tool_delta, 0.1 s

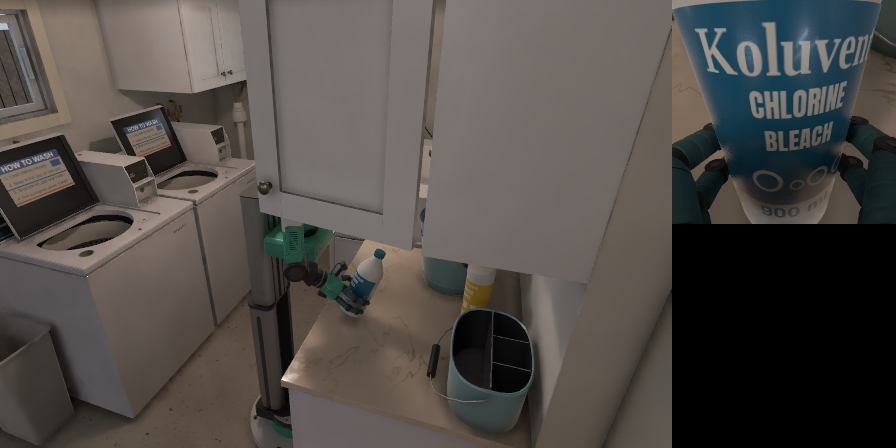R 71 830 1093, 80 58 13, 15 0 -99, 69, tips 18 -44 146, 18 41 146, -18 44 146, -18 -45 146. Camera 909, 0 45 89, 100 1 0

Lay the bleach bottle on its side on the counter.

R495516485499479500485t500532493i500448480m500447481r500554482
